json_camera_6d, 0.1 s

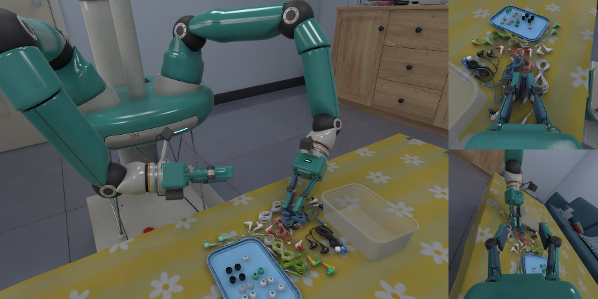R 1 55 612, 98 -3 21, 20 -21 -96, 60. L 161 132 662, -46 83 -31, -80 -23 55, 12. Camera 453, -5 -88 -46
{"right": {"position": [0.001, 0.055, 0.612], "rotation": [-0.071, -0.977, 0.201, 0.196, -0.211, -0.958], "gripper": 0.060}, "left": {"position": [0.161, 0.132, 0.662], "rotation": [-0.387, -0.502, -0.773, -0.800, -0.233, 0.552], "gripper": 0.012}}

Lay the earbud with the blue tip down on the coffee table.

{"right": {"position": [0.001, 0.055, 0.612], "rotation": [-0.071, -0.977, 0.201, 0.196, -0.211, -0.958], "gripper": 0.060}, "left": {"position": [0.160, 0.120, 0.656], "rotation": [-0.387, -0.501, -0.774, -0.800, -0.234, 0.552], "gripper": 0.012}}
